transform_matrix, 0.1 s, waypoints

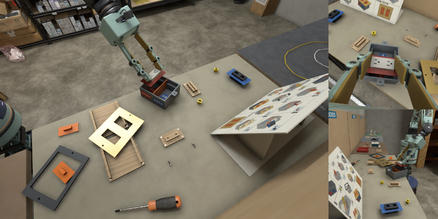R 869 -329 131, 32 -63 -71, -89 -45 0, 66. Base. Camera 689 -809 570, 25 52 -82, 89 -45 -1
matrix: 0.318 -0.892 0.322 0.869 -0.632 -0.453 -0.629 -0.329 0.707 -0.004 -0.707 0.131; gripper: 0.066
base: 0.000 0.000 0.000

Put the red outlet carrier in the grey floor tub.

matrix: 0.314 -0.896 0.315 0.869 -0.632 -0.445 -0.635 -0.331 0.708 0.000 -0.706 0.126; gripper: 0.052
